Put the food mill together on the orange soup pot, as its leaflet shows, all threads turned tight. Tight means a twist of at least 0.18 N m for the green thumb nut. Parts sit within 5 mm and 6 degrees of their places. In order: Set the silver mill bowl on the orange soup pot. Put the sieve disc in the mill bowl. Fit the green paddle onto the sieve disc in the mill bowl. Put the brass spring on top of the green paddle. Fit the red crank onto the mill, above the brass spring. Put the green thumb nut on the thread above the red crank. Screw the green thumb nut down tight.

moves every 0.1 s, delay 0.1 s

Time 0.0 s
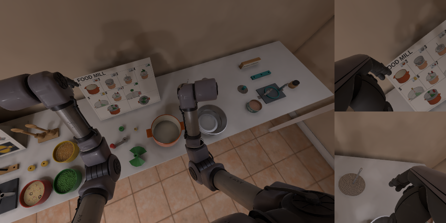C567 R541646340500600501546499589096t515488623i526605624m505606625r484606622l460602603e535648254 L406620321500600500535500406096t515512623i526395624m505394625r484394622l460398603e445628253

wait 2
Rr501490501l500498501
Rr504458494l505476507
Rr505437467l511447495
Rr503450447l512440467
Rr501479458l507463454
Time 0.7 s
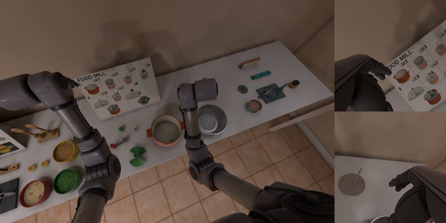C567 R541646340500600501546499589096t515488623i526605624m505606625r488562613l466574609e535648254 L406620321500600500534500406096t515512623i526395624m505394625r484394622l460398603e445628253

Rr500496480l501490466
Rr500499493l499502485
Rr500500495l500501494
Rt500503501i500497501m500496500
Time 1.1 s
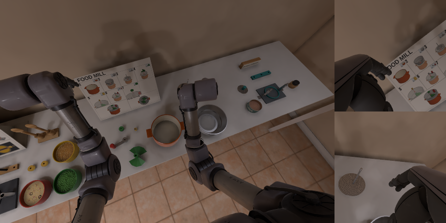C567 R541646340500600501546499589096t515488623i526605624m505606625r489539570l473538563e535648254 L406620321500600500534500406096t515512623i526395624m505394625r484394622l460398603e445628253

Rt500507501i499493501m500493500
Rt500510501i499490501m500490500
Rt500511500i499490500m500490500
Rt500510500i499490500m500489500
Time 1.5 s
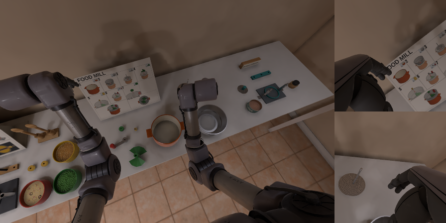C567 R541646340500600501546499589089t515495624i525598626m505599625r489540567l473538560e535648254 L406620321500600500534500406096t515512623i526395624m505394625r484394622l460398603e445628253

Rt500510500i499490500m500489500
Rt500511500i499490500m500489500
Rt500511500i499490500m500489500
Rt500511500i499490500m500489500
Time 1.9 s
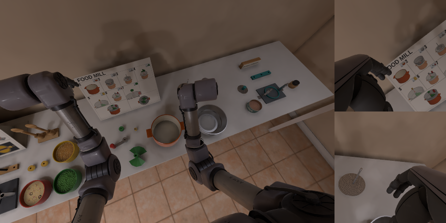C567 R541646340500600501546499589062t515508624i524585626m505585625r489540567l473538560e535648254 L406620321500600500534500406096t515512623i526395624m505394625r484394622l460398603e445628253

Rt500510500i499489500m500489500
Rt500510500i499489500m500489500
Rt500509500i499494500m500495500
Rt500503500i500495500m500495500
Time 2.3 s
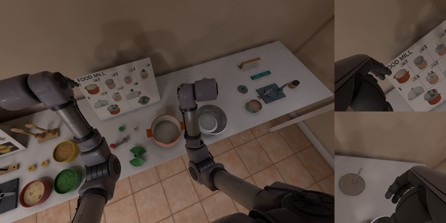C567 R541646340500600501546499589036t515521624i523571626m505571625r489540567l473538560e535648254 L406620321500600500534500406096t515512623i526395624m505394625r484394622l460398603e445628253

Rt500503500
Ri500497499r500500499l500500499
R502501498t499500500i500499500
R508504492t500501500
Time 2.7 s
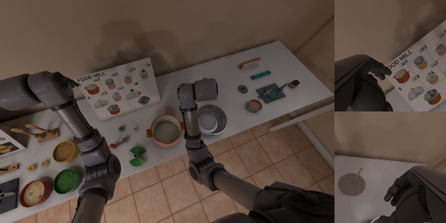C567 R541646340500600501546499589026t515526624i522566626m505567625r489540566l473538560e535648254 L406620321500600500534500406096t515512623i526395624m505394625r484394622l460398603e445628253

R516508483502498499500t500502500
R523513474505495498500
R527519467508492498500
R528524462511489497500
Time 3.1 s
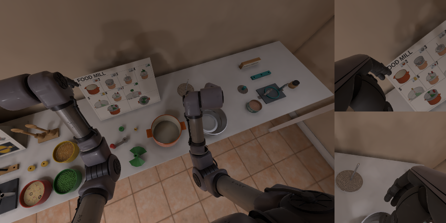C567 R547649333501600505543495590024t515527624i522566626m505566625r489540566l473538559e540652245 L406620321500600500534500406096t515512623i526395624m505394625r484394622l460398603e445628252

R526527457512488496500
R521530456512488496500
R517534457512488496500
R513537458512488497500
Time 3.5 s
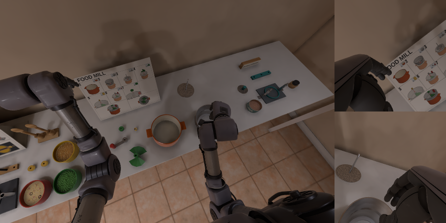C567 R558660317504598521527479594023t515528624i522566626m505566625r489540566l473538559e556654212 L406620321500600500534500406096t515512623i526395624m505394625r484394622l460398603e445628253

R509538462512489497500
R507537467510491497500
R505532475507493498500
R504523485504495500500
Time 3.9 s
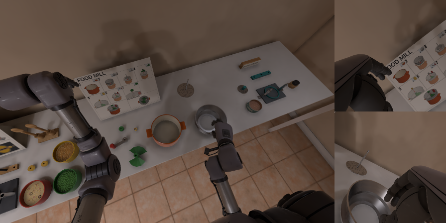C567 R562675302505593537511463592023t515528624i522566626m505566625r489540566l473538559e571641182 L406620321500600500534500406096t515512623i526395624m505394625r484394622l460398603e445628253

R504515491
hold
hold
R500500501
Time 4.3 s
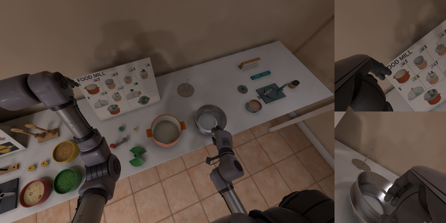C567 R564682297503591541507459591023t515528624i522566626m505566625r489540566l473538559e581637178 L406620321500600500534500406096t515512623i526395624m505394625r484394622l460398603e445628253

hold
hold
R501508502
R501517504
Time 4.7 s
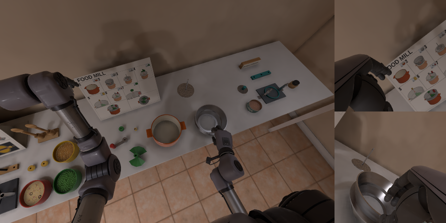C567 R564682297503591540507459591023t515528624i522566626m505566625r489540566l473538559e581637178 L406620321500600500534500406096t515512623i526395624m505394625r484394622l460398603e445628253

R502522507
R502523508
R501520507
R501515506
